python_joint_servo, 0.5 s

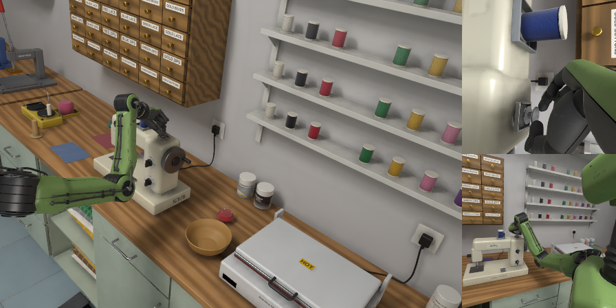R joints 55 36 96 -103 -35, 578 -499 316, -2 -71 -71, 100 -3 0, 8, tips 18 30 107, 18 62 109, 6 44 68, -10 40 60. Torso joints 683. Camera -728 -587 984, 86 -12 -49, -6 -99 13
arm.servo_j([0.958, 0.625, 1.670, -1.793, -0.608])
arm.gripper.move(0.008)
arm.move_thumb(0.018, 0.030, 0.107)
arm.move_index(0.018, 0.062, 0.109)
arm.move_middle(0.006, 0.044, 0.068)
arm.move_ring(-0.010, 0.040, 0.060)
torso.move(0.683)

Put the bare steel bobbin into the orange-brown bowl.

arm.servo_j([0.969, 0.622, 1.666, -1.798, -0.614])
arm.gripper.move(0.000)
arm.move_thumb(0.017, 0.034, 0.105)
arm.move_index(0.019, 0.057, 0.107)
arm.move_middle(0.006, 0.045, 0.064)
arm.move_ring(-0.010, 0.041, 0.058)
